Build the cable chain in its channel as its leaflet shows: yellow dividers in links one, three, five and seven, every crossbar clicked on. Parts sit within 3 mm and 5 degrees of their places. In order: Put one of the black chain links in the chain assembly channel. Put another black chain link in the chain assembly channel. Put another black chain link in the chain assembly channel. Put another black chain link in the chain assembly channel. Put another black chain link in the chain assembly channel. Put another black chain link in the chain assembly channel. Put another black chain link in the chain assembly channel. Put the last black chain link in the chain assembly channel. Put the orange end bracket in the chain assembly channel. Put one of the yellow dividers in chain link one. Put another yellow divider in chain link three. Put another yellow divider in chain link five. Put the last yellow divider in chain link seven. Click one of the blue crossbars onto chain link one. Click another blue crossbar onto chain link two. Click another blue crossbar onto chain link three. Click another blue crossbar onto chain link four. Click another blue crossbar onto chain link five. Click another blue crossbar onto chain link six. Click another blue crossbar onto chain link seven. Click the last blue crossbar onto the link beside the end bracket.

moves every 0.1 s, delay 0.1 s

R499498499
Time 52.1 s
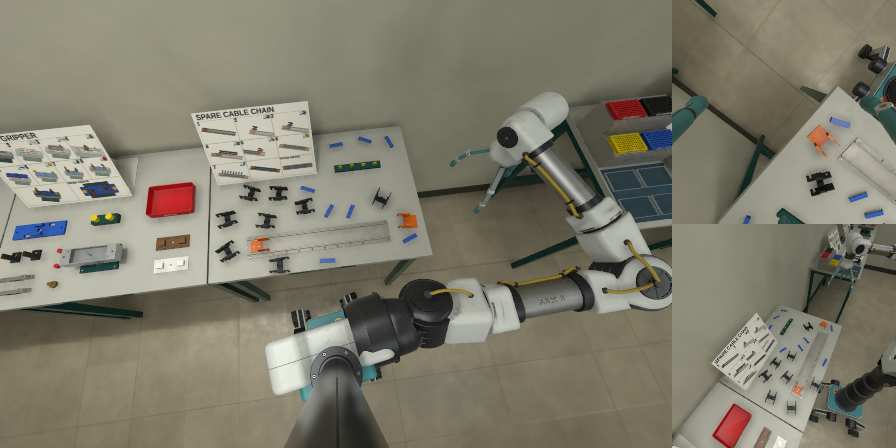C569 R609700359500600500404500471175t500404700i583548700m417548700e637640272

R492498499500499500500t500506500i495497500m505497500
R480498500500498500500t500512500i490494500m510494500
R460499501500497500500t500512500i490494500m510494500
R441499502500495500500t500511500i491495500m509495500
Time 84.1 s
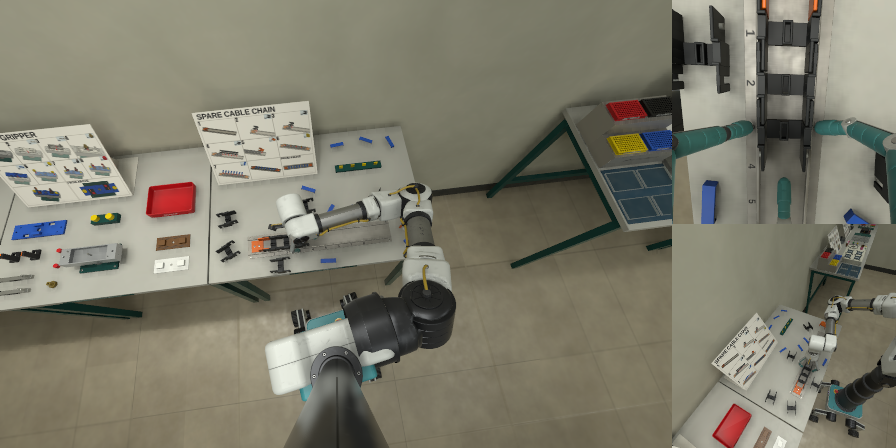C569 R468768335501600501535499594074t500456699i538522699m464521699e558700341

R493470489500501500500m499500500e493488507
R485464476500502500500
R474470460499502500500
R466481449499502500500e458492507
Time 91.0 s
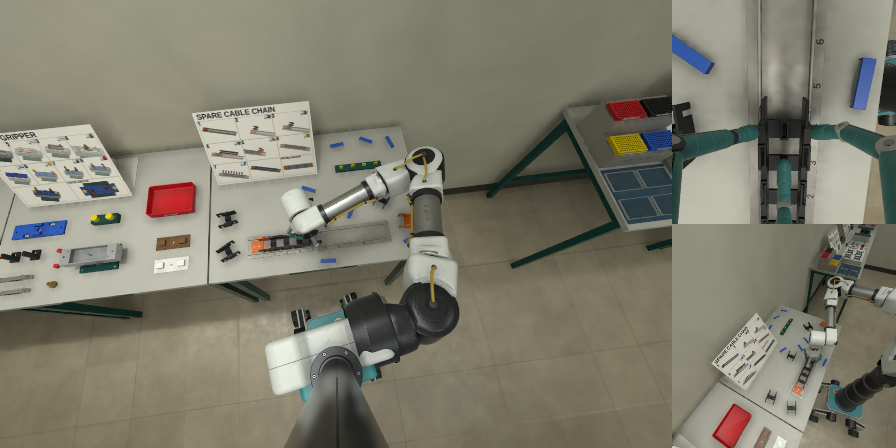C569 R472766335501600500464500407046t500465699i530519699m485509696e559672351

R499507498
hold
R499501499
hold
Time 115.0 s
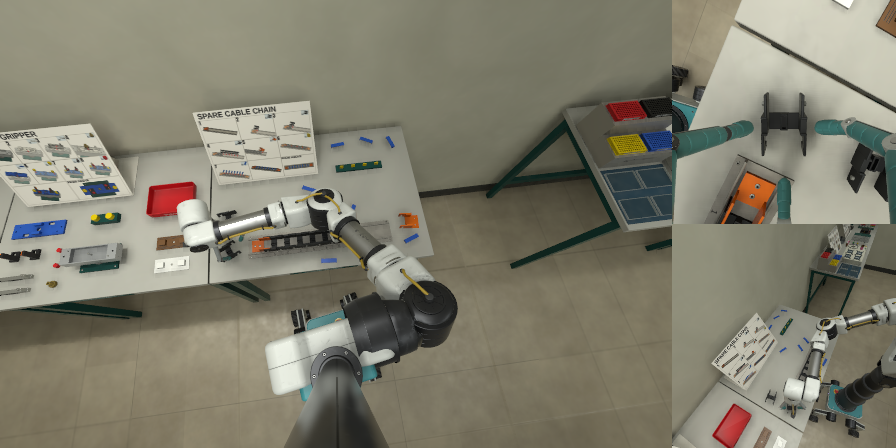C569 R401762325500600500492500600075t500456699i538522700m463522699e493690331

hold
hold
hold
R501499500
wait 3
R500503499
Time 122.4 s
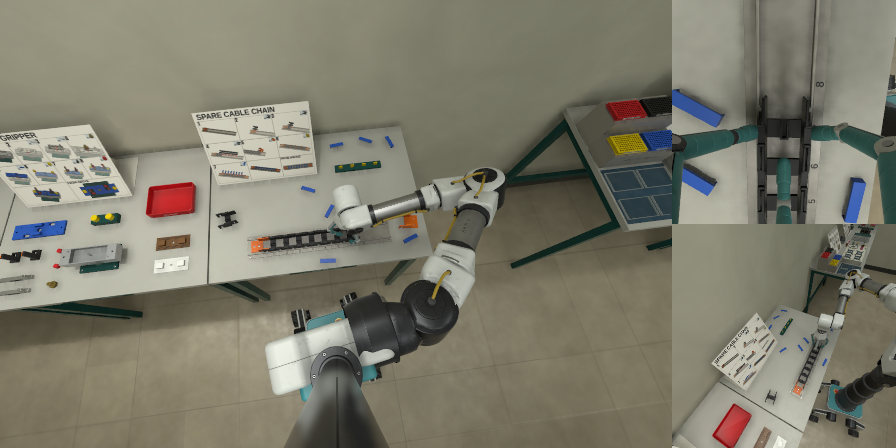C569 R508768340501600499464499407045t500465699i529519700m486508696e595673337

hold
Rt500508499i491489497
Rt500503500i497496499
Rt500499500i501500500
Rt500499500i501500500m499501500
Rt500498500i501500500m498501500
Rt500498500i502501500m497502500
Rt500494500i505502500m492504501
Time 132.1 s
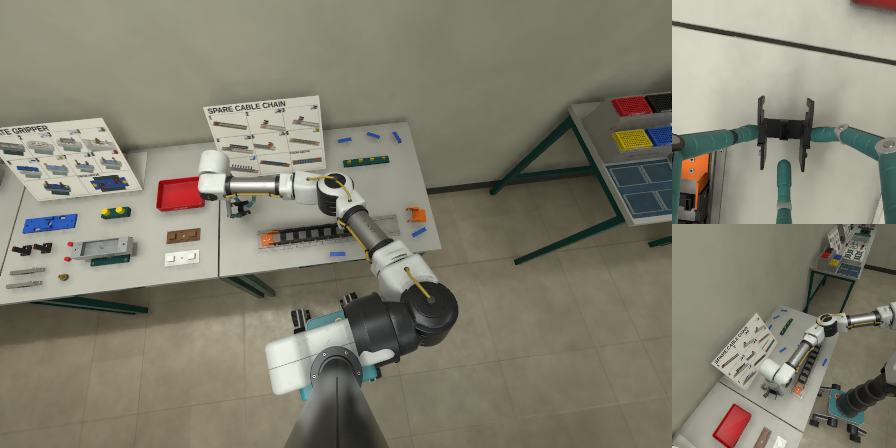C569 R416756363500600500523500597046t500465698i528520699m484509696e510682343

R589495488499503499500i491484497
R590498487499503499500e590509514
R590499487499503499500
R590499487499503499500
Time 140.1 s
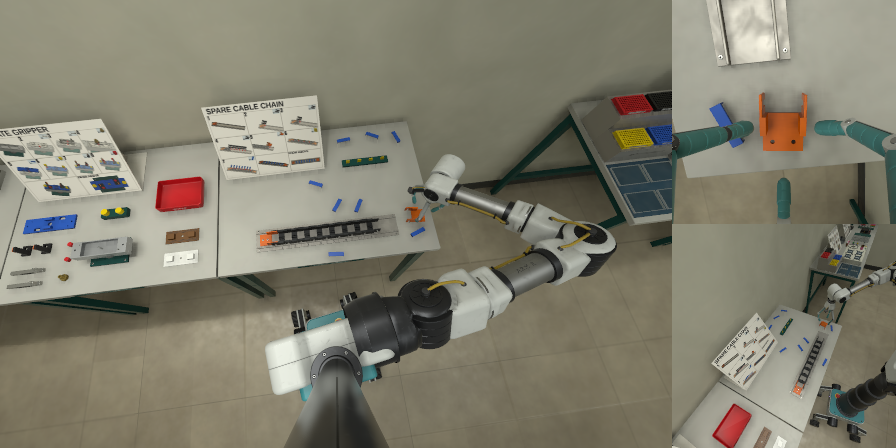C569 R582763363500600500547500588074t500457699i537522699m462522700e632657293

R500515499
R499513499t500503500i498498500m503499500
Ri496497500m505497500
R499503499500500500500t500508499i490494498m510494498
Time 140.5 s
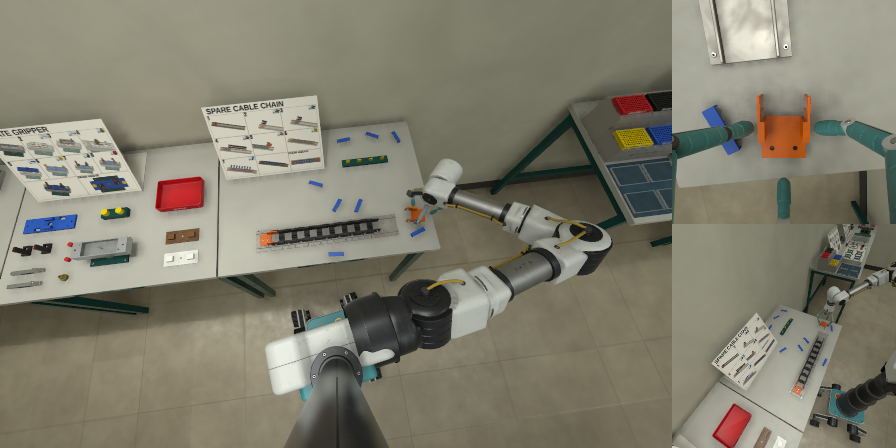C569 R582768362500600500547500588071t500458699i536521699m464521700e632659294

Rt500501500i499500500m500500499
Rt500501500i499500500m501500500
Rt500500501i501500501
Rt500505500i494496500m507496500
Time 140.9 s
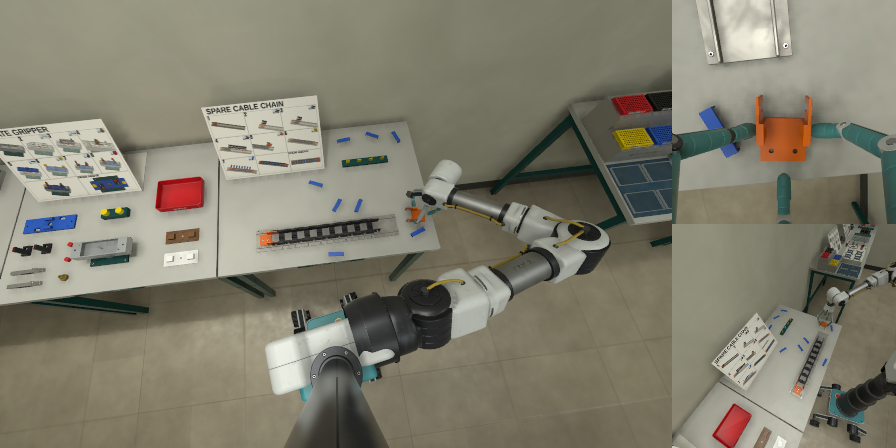C569 R582769363500600500547500588063t500461699i532519699m468519699e632659294

Rt500509498i489493498m511493498
Rt500511498i486491497m514492497
Rt500510498i488490497m509495498
Rt500512498i487486497m507496499
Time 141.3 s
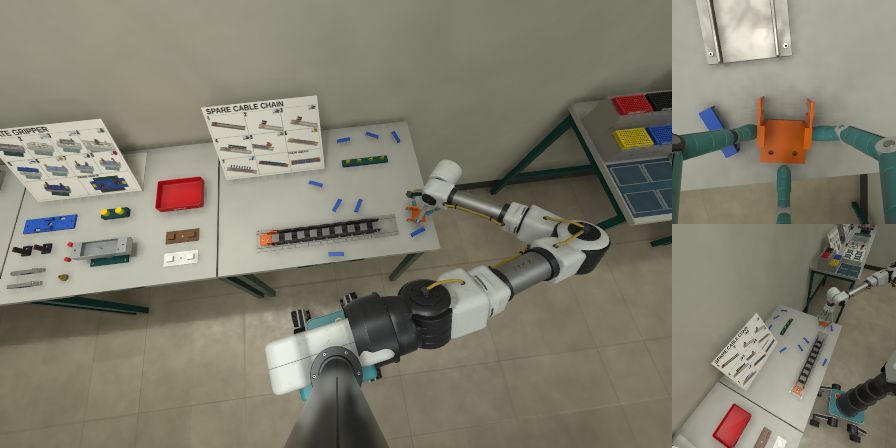C569 R582769363500600500547500588048t500465699i527520699m482511697e632659294

Ri489485496
Ri490485497
hold
R499496498
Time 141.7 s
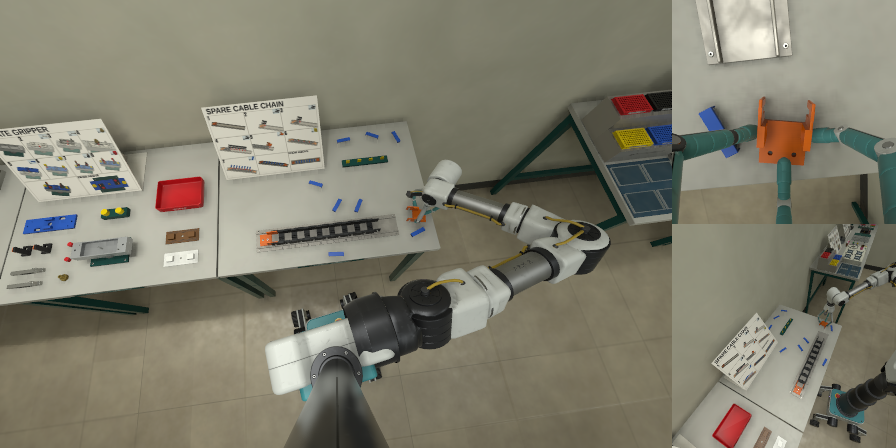C569 R582769363500600500547500588044t500465699i527520699m486508696e632659294

R499486498i490484496
R497474498
R484462494500498500500
R467457488500496500500i490483496
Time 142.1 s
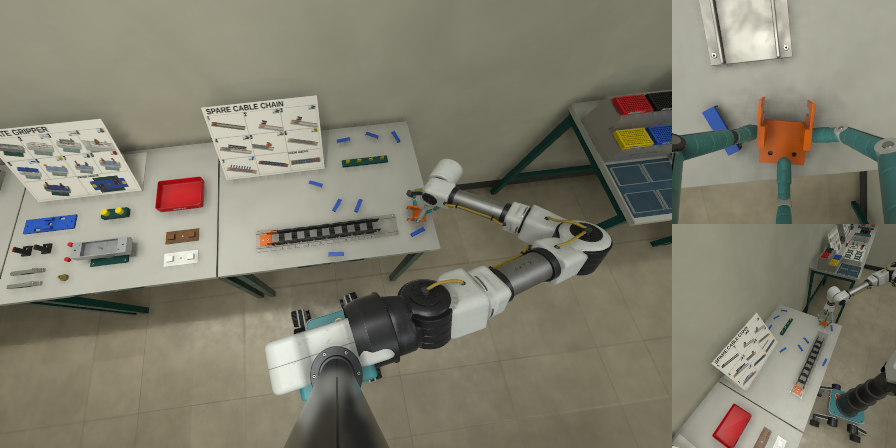C569 R582765362500600500547500588044t500465699i527520699m486508696e632657293

R445465481500494500500
R431478477500493500500
R426492476500493500500
R432502478499493500500e483520533
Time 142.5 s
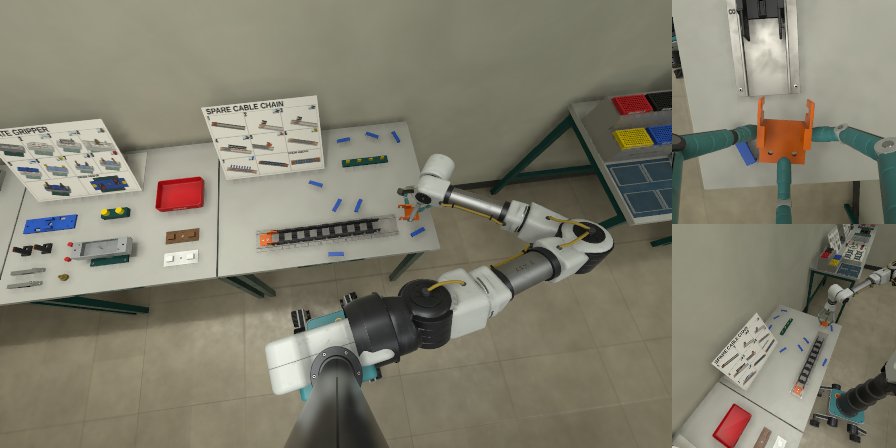C569 R565755357500600501542500591044t500465699i528520699m486508696e630660298

R447510482e484518528
R464514487500496500500i491483496
R480512492
hold
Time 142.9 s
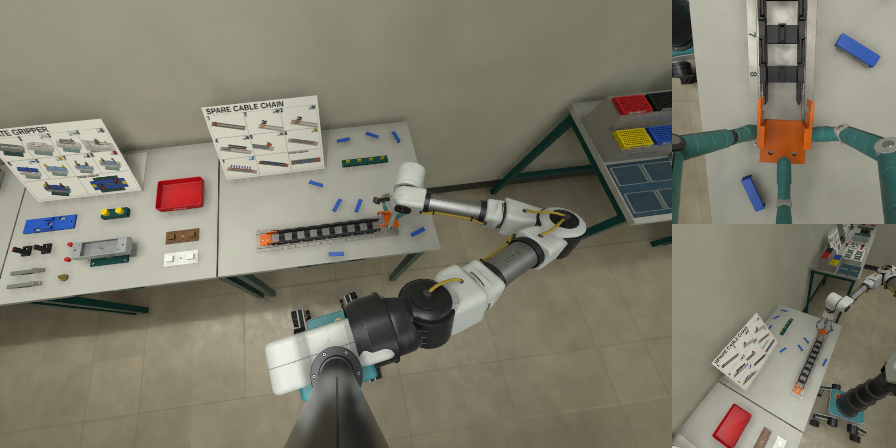C569 R550758352500600500537500593044t500465699i529519699m486508696e626666306

hold
hold
hold
hold
R500501499
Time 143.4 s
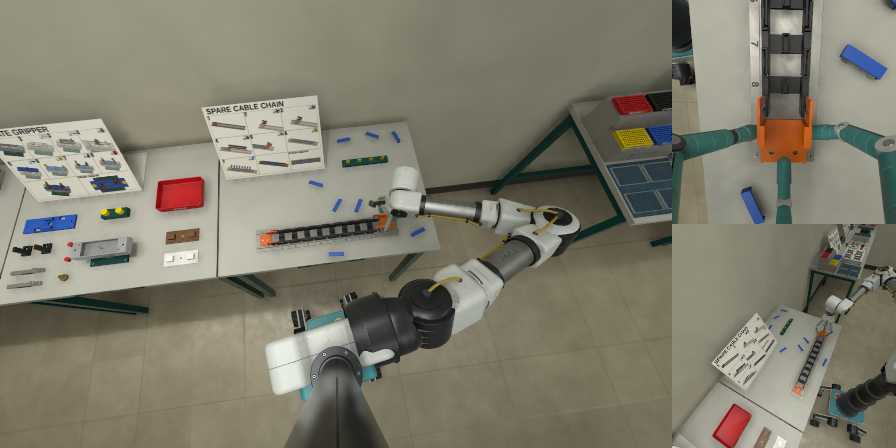C569 R548759351500600500536500593045t500465699i530519699m486508696e625666307

R500503499
R500507499501500499500
R499510499
R499513499
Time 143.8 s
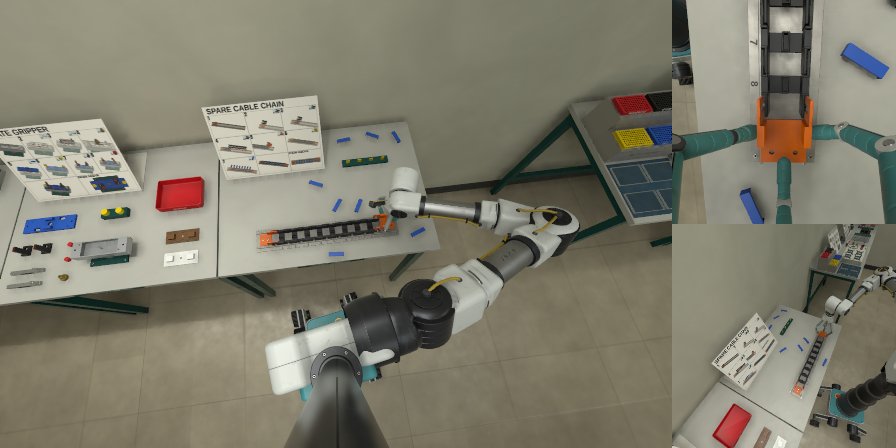C569 R548761352500600501536499593045t500465699i530519699m486508696e625667307

R499515499
R500515498
R500513499
R500509498
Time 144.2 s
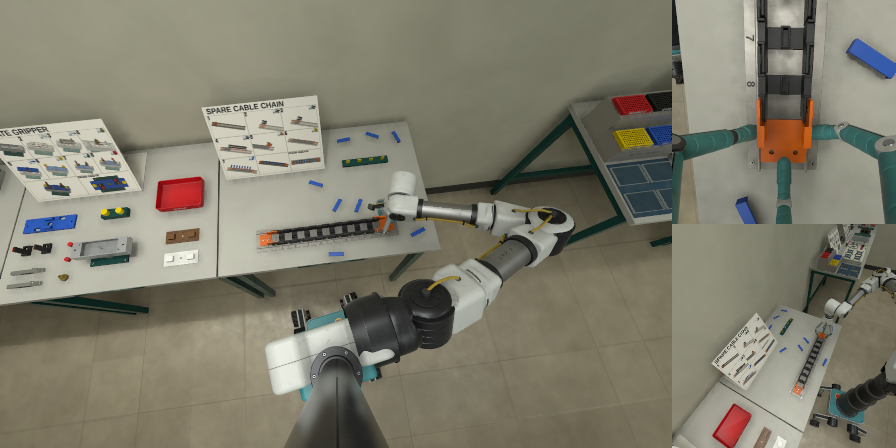C569 R549766352501600501536499593045t500465699i530519699m486508696e624669307

R500506499
R499503499
hold
hold
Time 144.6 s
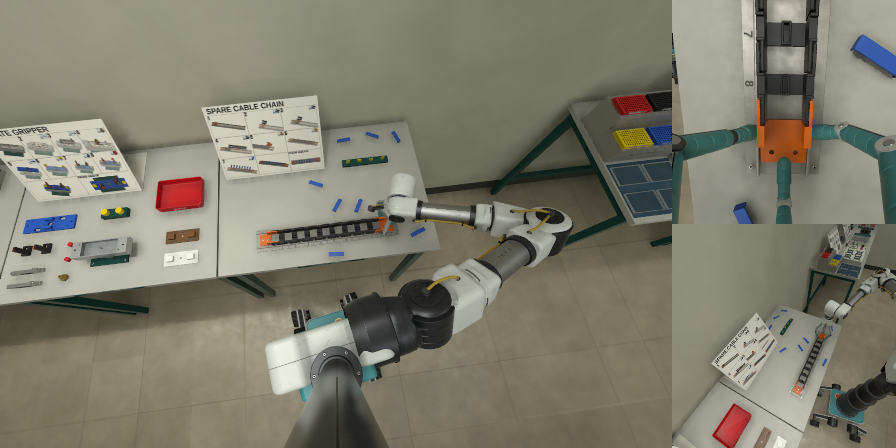C569 R549768352501600501536499593045t500465699i530519699m486508696e624670308

hold
Rt500506499i494492498
Rt500499500i500500501
Ri501500500m499501500
Rt500499500i501500500m498501500
Rt500498500i502500499m497502500
Rt500497500i502501500m497502500
Rt500491500i508503500m487507502
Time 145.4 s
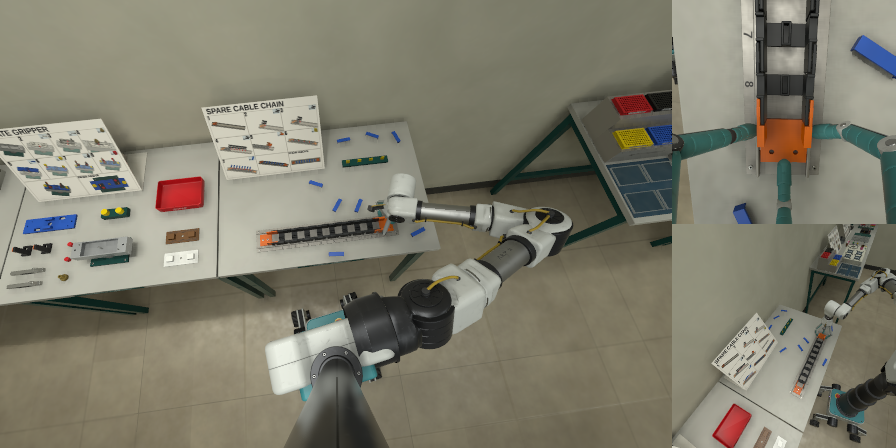C569 R549768352501600501536499593051t500461699i532520699m483510696e624670308

Rt500493500i507503500m481511502
Rt500497500i503501500m484509502
Rt500502500m491505501
Rt500502501i499499500m496502501
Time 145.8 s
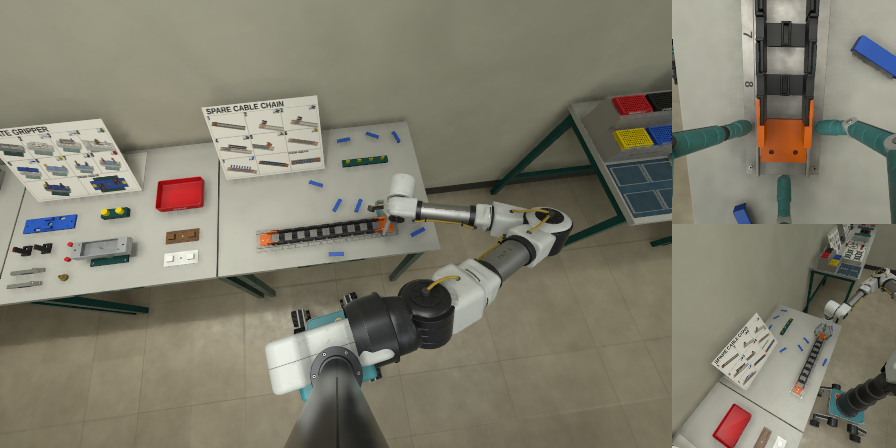C569 R549768352501600501536499593074t500456699i538523699m465521699e624670307

hold
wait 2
R500493499
R500483499
R496471506
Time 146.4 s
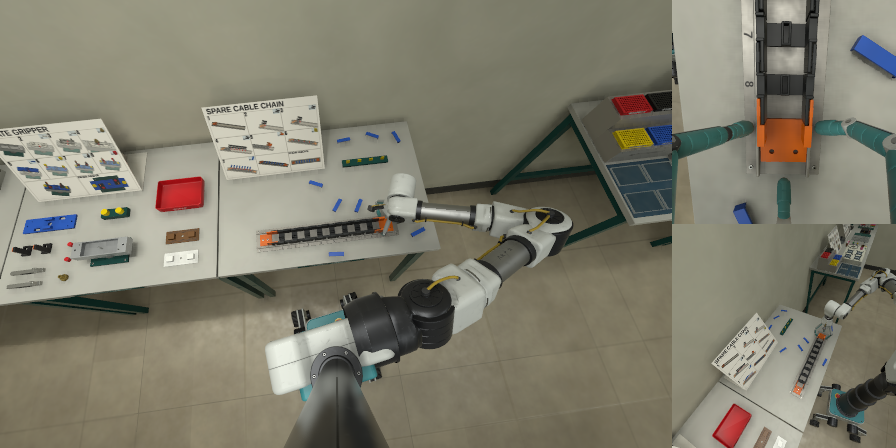C569 R549767352501600501536499593074t500457700i538522699m463521699e625669307

R488464520
R480466537
R471475554
R466485564499501500500t500506500i495497500m505497500
